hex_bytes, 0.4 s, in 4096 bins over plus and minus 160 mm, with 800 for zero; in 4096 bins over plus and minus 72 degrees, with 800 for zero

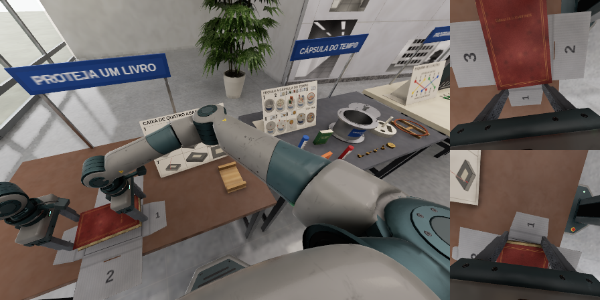R -330 606 239, 5 100 2, 40 -1 -92, 89. L -540 604 146, -3 100 -2, 40 -1 -92, 91. Base. Camera 688, 0 74 67, 100 0 0

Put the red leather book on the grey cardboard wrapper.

7818337FC80B7FB8304E178B7EA8048097F88314C4800800800
